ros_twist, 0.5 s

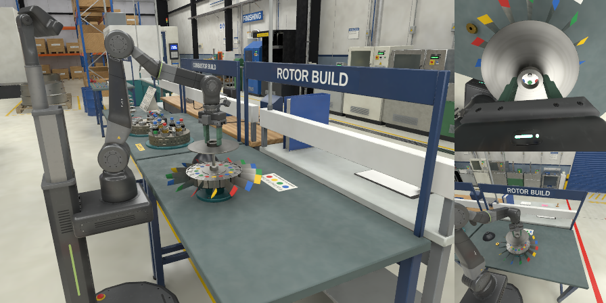R 432 -156 237, 0 -1 -100, 46 -89 0, 53. Base. Camera -49 -1368 593, 39 87 -29, 91 -42 -3

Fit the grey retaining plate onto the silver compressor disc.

twist: {linear: {x: -0.001, y: 0.001, z: -0.031}, angular: {x: 0.01, y: -0.01, z: 0.00}}
gripper: {position: 0.043}
cmd_vel: {linear: {x: 0.000, y: 0.000}, angular: {z: 0.000}}
